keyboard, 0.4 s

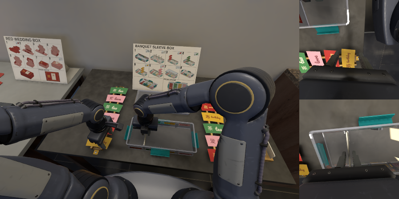R -18 613 305, 0 100 -1, 99 0 -12, 20. L -198 577 255, 0 100 0, -27 0 -96, 62. Base. Camera 655, 0 76 65, 100 0 0

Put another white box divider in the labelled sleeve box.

R> d15 r35
